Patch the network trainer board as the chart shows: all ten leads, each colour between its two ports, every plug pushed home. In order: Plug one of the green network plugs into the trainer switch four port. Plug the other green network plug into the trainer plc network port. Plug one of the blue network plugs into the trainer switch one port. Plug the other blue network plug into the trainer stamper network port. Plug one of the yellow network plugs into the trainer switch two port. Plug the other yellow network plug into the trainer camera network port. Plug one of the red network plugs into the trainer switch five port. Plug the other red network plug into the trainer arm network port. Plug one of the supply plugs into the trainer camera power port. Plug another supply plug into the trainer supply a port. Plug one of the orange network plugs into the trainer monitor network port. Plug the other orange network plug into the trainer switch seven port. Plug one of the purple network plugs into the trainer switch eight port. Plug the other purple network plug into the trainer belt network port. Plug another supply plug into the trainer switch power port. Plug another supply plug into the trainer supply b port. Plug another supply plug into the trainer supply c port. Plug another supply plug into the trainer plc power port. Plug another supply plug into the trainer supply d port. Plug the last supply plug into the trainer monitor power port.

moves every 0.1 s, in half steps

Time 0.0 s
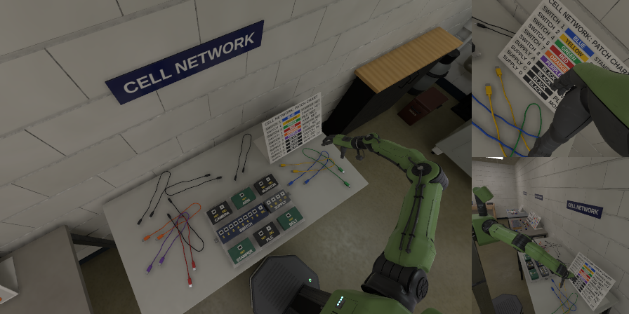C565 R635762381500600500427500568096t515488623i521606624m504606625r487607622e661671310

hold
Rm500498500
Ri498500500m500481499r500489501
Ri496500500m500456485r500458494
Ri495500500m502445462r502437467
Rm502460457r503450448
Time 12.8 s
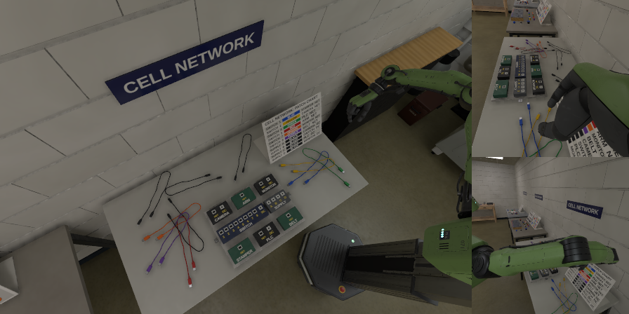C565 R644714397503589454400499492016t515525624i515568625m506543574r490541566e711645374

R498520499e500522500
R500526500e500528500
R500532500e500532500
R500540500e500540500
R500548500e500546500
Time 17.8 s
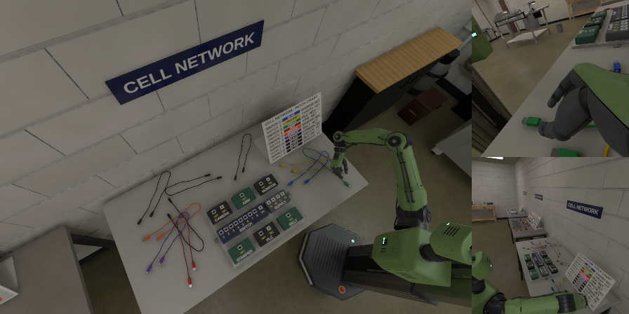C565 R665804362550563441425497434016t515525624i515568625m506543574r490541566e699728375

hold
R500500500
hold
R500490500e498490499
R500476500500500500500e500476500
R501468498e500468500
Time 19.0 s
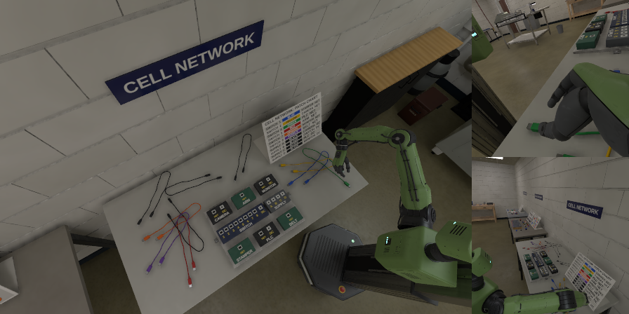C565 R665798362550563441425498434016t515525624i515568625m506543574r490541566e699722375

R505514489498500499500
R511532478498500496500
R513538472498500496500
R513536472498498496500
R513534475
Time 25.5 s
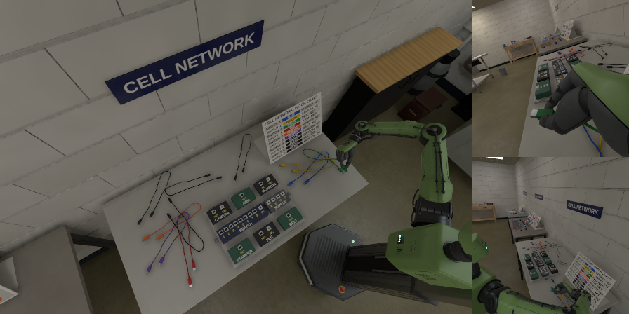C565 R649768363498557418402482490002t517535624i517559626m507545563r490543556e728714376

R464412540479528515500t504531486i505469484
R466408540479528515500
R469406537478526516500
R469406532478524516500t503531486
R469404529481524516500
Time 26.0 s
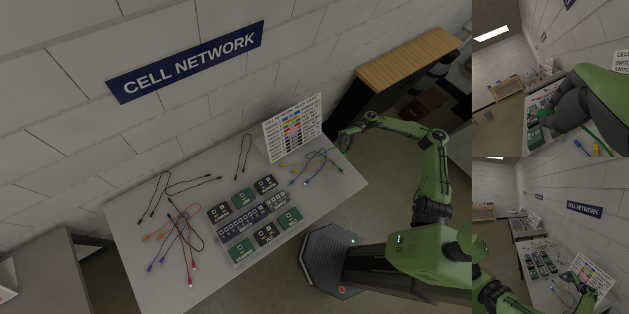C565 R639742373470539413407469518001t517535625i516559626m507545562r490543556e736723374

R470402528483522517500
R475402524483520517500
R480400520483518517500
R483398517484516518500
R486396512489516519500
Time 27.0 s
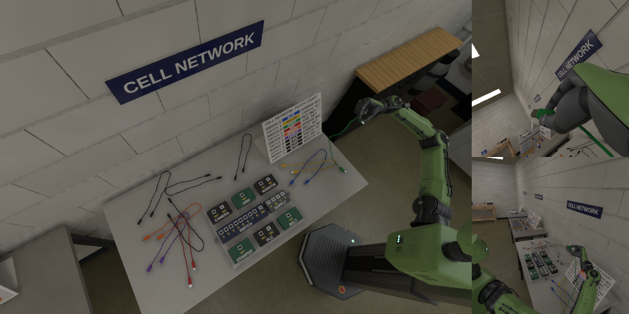C565 R634685380439507421430449549001t517535625i516559626m507545562r490543556e738725373

R511432495498506513500
R510450497497504510500t501524490i505475489r500500499
R504474498t501520492i504478491
R501492498t500514495i503484494
hold
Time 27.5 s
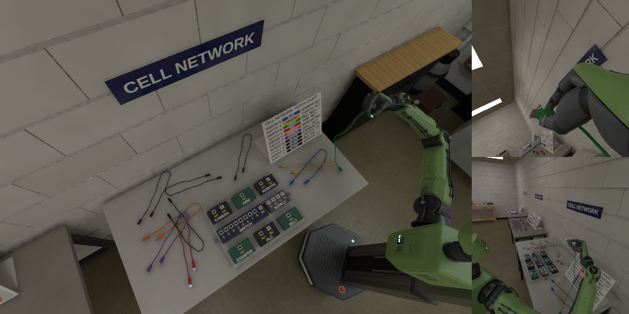C565 R636676379437503422434446552002t517535625i516559626m507545562r490543555e738722373

Rt500515495
hold
R500498500
R500488500e500488500
R500474500e500472500
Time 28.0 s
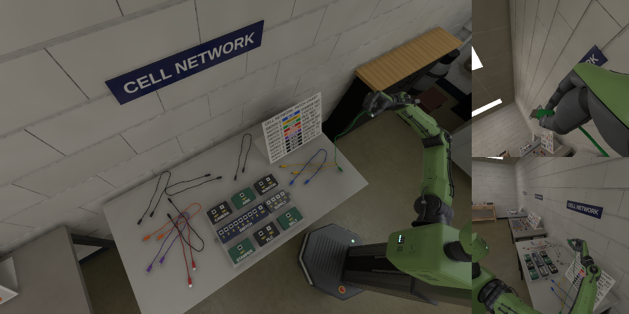C565 R636674380437502422434446552003t517534625i516559626m507545562r490543555e738722373

R498460499e500460500
R498450499e501452498
R498440499e504448498
R498444499e503450500
R497454500e500454500
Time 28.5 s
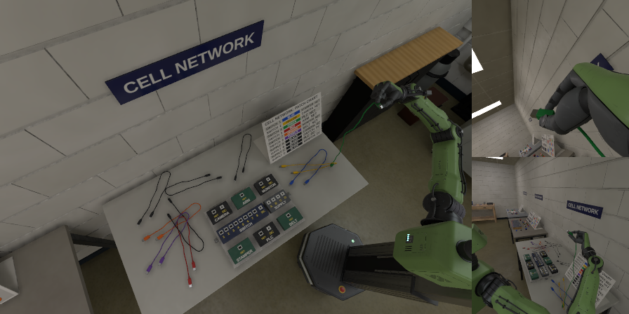C565 R636660379436502423434446552003t517534625i516559626m507545562r490543555e738709373

R497456500e500456500
R497454500e500454500
R497452500e500454500
R497454500e500456500
R497458500e500458500
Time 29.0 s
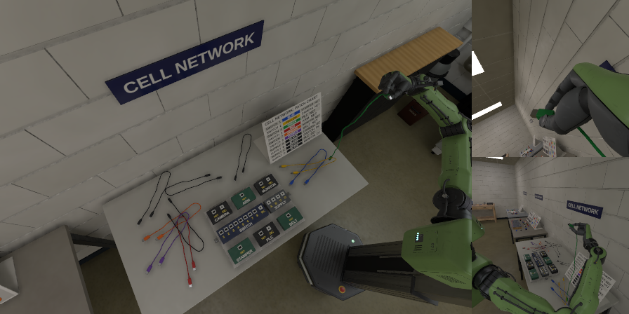C565 R636648379437502423434446552003t517534625i516559626m507545562r490543555e738697373

R497468500e497462500
R497482500
hold
hold
hold
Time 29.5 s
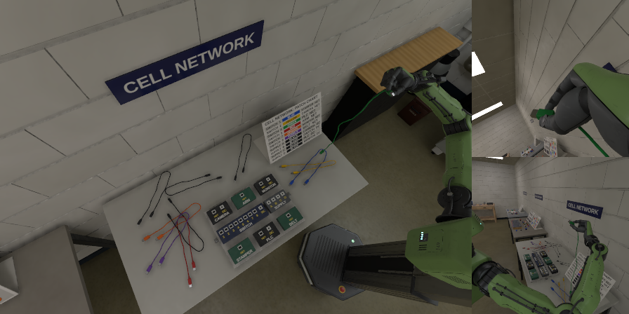C565 R636645380437502422434446552003t517534625i516559626m507545562r490543555e738692373

hold
hold
hold
R500498500
hold
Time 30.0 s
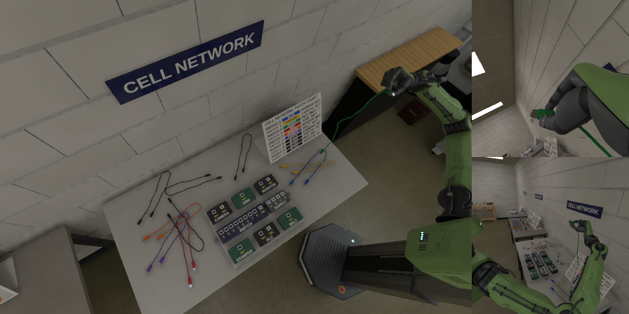C565 R636645380437502422434446552003t517534625i516559626m507545562r490543555e738692373

hold
hold
hold
hold
hold
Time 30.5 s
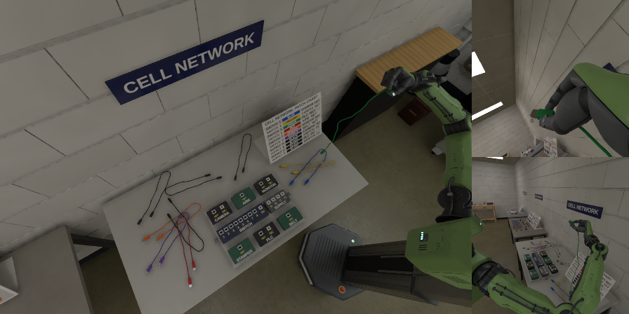C565 R636645380437502422434446552003t517534625i516559626m507545562r490543555e738692373

hold
hold
hold
hold
hold
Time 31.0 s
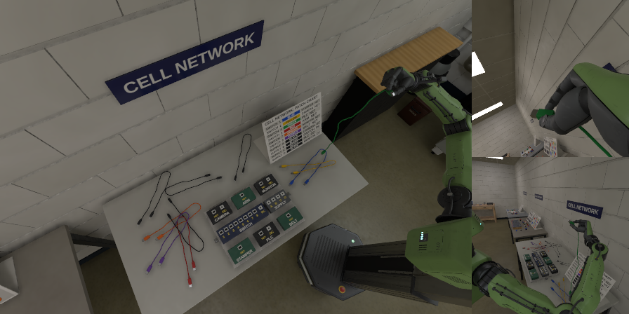C565 R636645380437502422434446552003t517534625i516559626m507545562r490543555e738692373

Rt502516495
hold
hold
hold
hold
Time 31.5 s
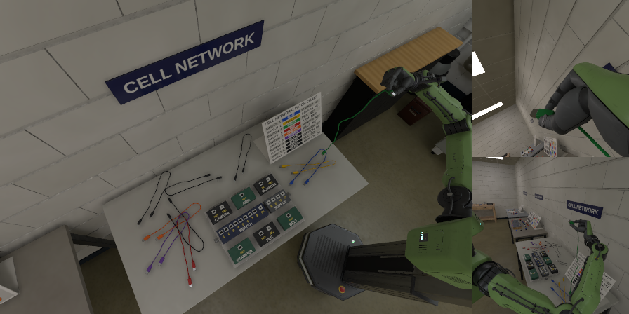C565 R636645380437502422434446552003t518534625i516559626m507545562r490543555e738692373

hold
hold
hold
hold
hold
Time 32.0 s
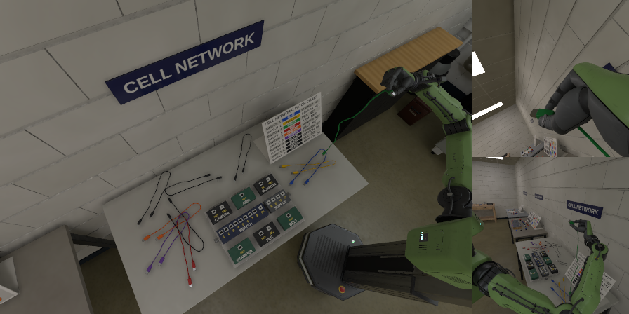C565 R636645380437502422434446552003t518534625i516559626m507545562r490543555e738692373

hold
hold
hold
hold
hold
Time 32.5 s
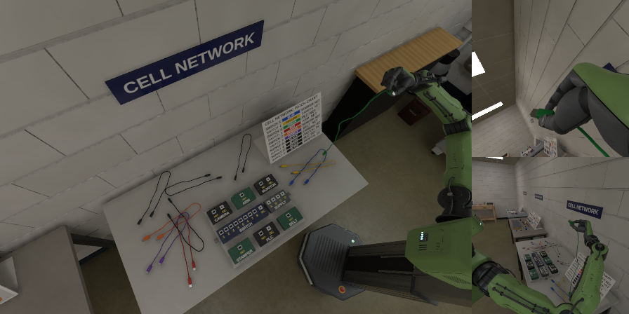C565 R636645380437502422434446552003t518534625i516559626m507545562r490543555e738692373

hold
hold
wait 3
Rt499516495
hold
hold
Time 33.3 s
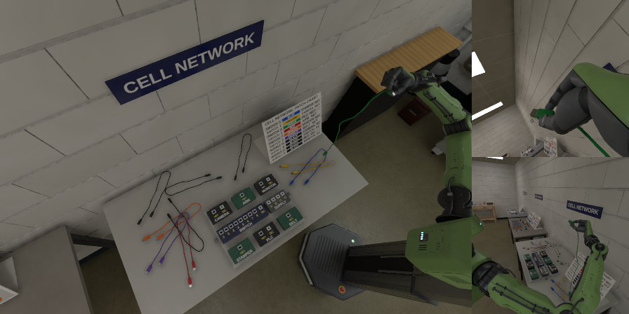C565 R636645380437502422434446552003t517534625i516559626m507545562r490543555e738692373

hold
hold
hold
hold
hold
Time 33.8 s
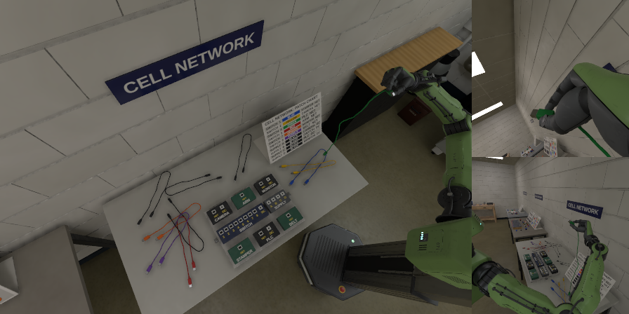C565 R636645380437502422434446552003t517534625i516559626m507545562r490543555e738692373

hold
hold
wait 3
Rt502516495
hold
hold
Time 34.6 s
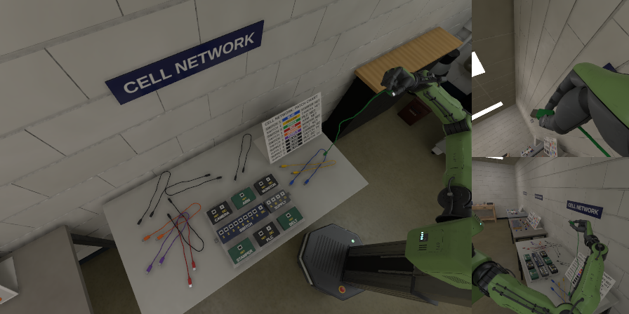C565 R636645380437502422434446552003t517534625i516559626m507545562r490543555e738692373

hold
hold
hold
hold
hold
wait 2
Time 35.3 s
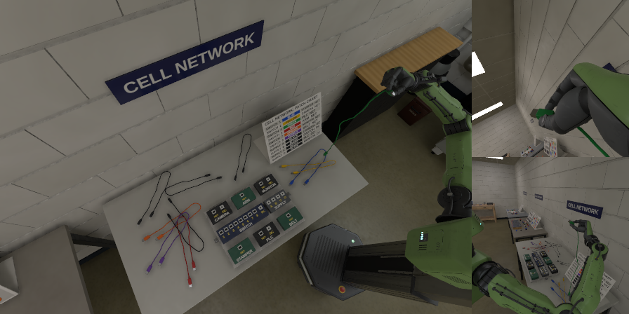C565 R636645380437502422434446552003t518534625i516559626m507545562r490543555e738692373

hold
hold
hold
hold
hold
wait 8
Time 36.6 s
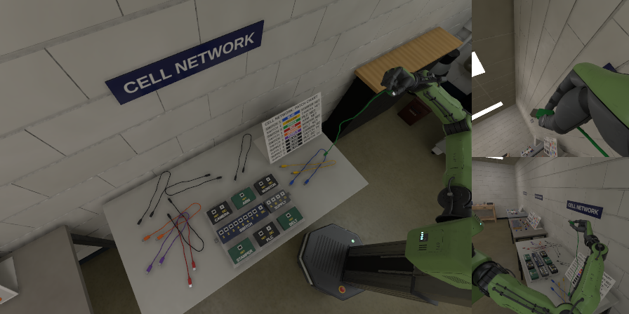C565 R636645380437502422434446552003t518534625i516559626m507545562r490543555e738692373

hold
hold
hold
hold
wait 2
R492504477499496502500t499516495
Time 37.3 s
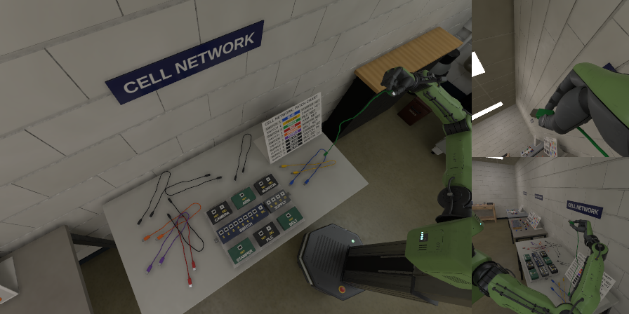C565 R636645379437502422434446552003t518534625i516559626m507545562r490543555e738692373

R485508455498490503500
R482508446499488504500
R485506445499488504500
R489506443498490503500
R491506444498490503500
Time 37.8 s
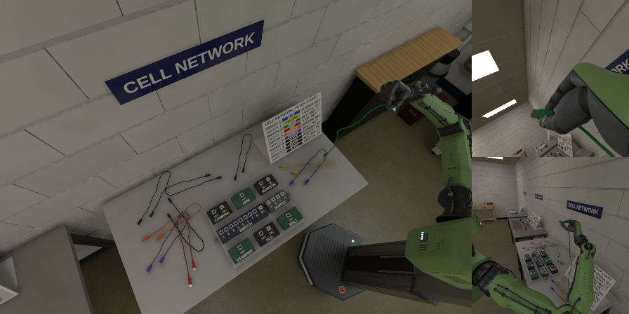C565 R632647364446499416431444546003t517534625i516559626m507545562r490543555e736697374

R491504444499492504500
R489504443499494504500
R489506443498494503500
R492506443496494505500
R494506444496496505500t502516495
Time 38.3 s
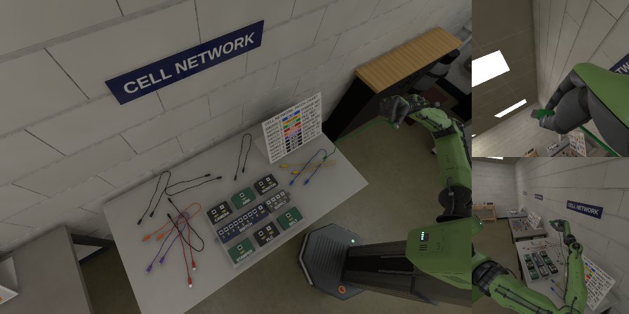C565 R630648349451495413431442543003t516534625i516559626m507545562r490543555e733702375

R494508444496498505500
R495508445496500505500
R496506443
R499506443498500503500
R502510445495502504500
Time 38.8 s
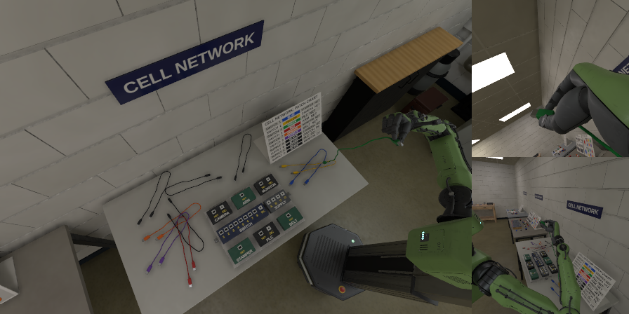C565 R629650333451490413433441544003t517534625i516559626m507545562r490543555e730707375

R491526464492508504500
R479540485490514503500
R471548499488522503500
R470548508487530505500
R474534519485534507500
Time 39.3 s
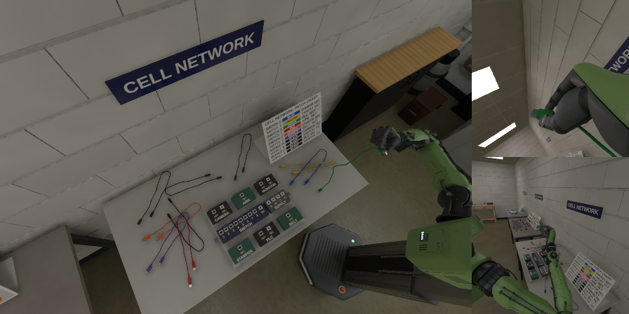C565 R622661332436478426446444563003t517534625i516559626m507545562r490543555e724723373

R480518528485534507500
R482508536487534505500
R484506540488536503500
R481506543486536502500
R481508543486534499500
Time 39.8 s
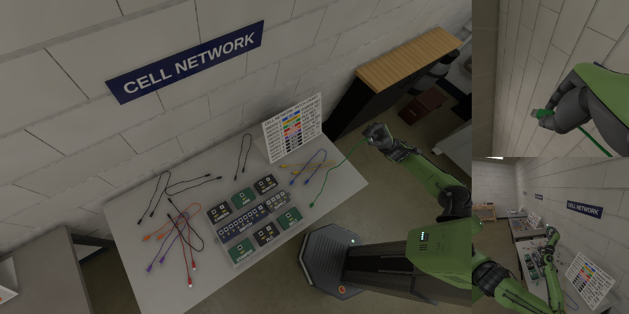C565 R617663344417467455473452584003t517534625i516559626m507545562r490543555e711742365

R480512542484534496500
R479516539481532492500t501518494i503483494
R475522534481530486500t500516495i502484495
R471526526480526483500t501519493i502481493
R466532513479522478500t502522492i503478491
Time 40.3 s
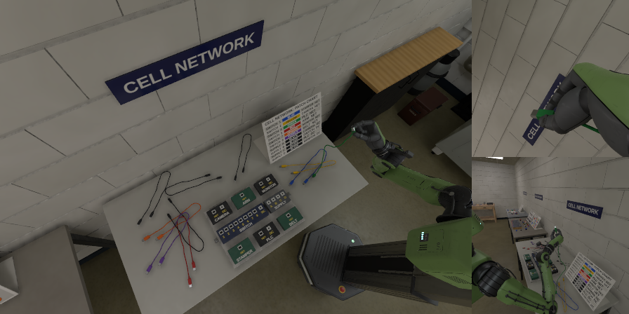C565 R610669354405473485493470595002t517534625i516559626m507545562r490543555e691755353

R462538502478516472500t502525490i505476489
R458540490481508469500t502528489i505473487
R458542480483502466500t503530486i506470485
R456542468486496465500t503532485i506470484
R455540460488490465500
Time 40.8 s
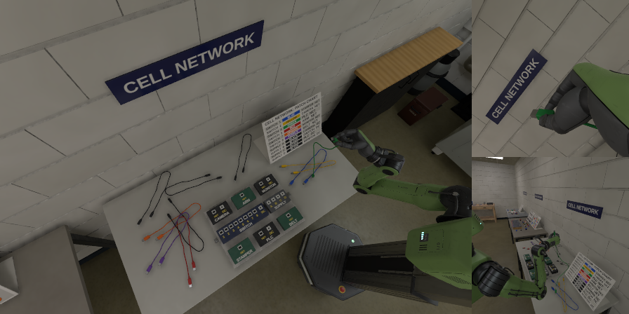C565 R598681349400501490490488599002t517535625i516558626m507545562r490543555e664758333

R458538452490486466500i506469484
R460536446490484466500
R461534445493480465500
R462532443496478468500
R461534445495478469500
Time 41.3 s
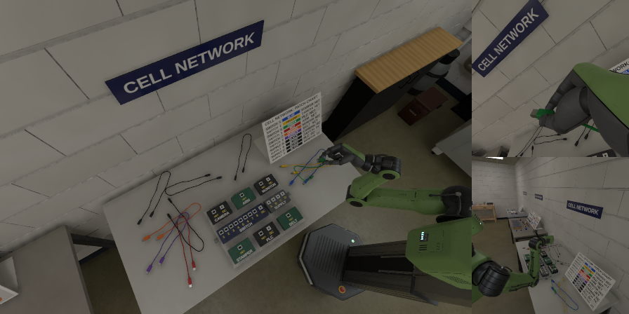C565 R587692334409530473472501596001t517535625i516558626m507545562r490543555e648752317

R461534448495478469500t502528488i506472486
R459536454496478468500t502529487i506470485
R456540461496480468500t502531486i506469484
R449554475495484467500t502528488i506472486
R441564490493488465500t501521492i504478491
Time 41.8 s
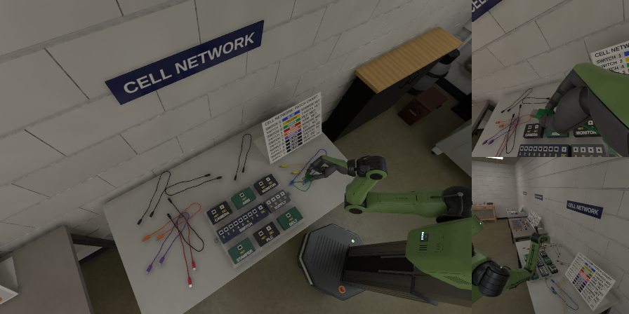C565 R575706324428554456457516589002t517535625i516558626m507545562r490543555e640746308

R438572497494490464500t500516494i503483493
R437576502494490464500t501519493i504480492
R436578503493492465500t501523491i504477490
R436582503491494464500t502526490i504474488
R436584503491494464500t503528488i502471485
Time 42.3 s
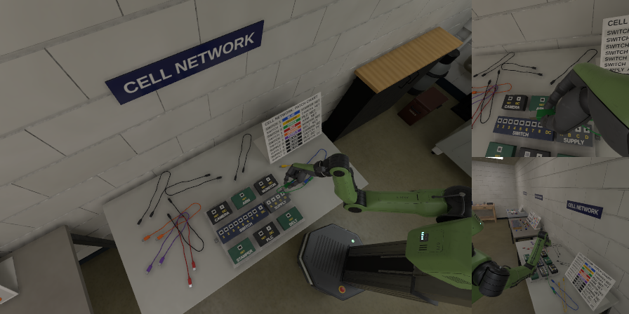C565 R559728323455571446459538583002t515535624i517559626m507545562r490543555e636741308

R436584503493494465500t505531486i503468483
R444584502493496468500i505469484
R457576501494498471500
R476546502497500483500t506531486
R492514504
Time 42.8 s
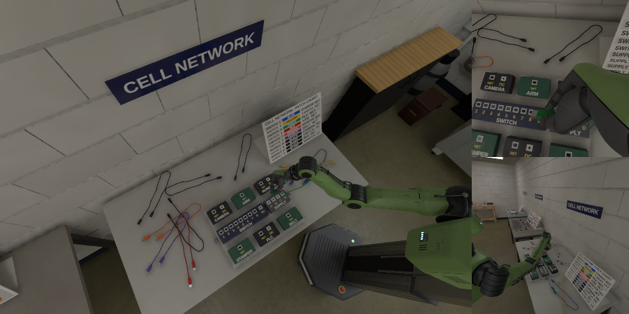C565 R548746322475576441467551579002t516535625i516558626m507545562r490543555e632732310

Rt505528488i505472486
Rt503520493i503480492
Rt501515495i502485494
hold
R499500502
hold
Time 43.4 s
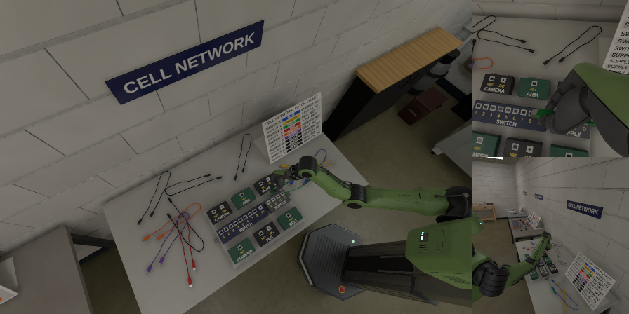C565 R548746323474576441467550580002t518534625i516559626m507545562r490543555e632732311

R499498502
hold
hold
hold
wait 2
R507506507501498498500
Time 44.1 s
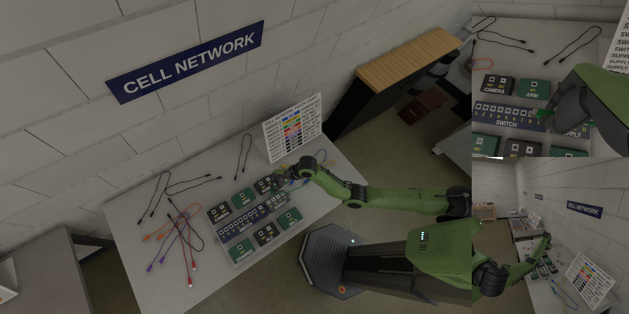C565 R548746323474576441467550580002t518534625i516559626m507545562r490543555e632732311

R511510515504494498500
R518514523508490499500
R523516526510488500500
R528522533511486498500
R534524539514482498500
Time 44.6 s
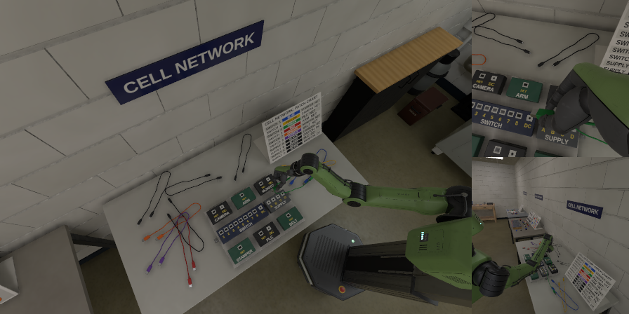C565 R554750329480581445460545580002t518534625i516559626m507545562r490543555e635736314

R540526544517480497500
R545528550518478496500
R552528555522476494500t500515495i503484494
R556524560523476495500
R559520562525476493500
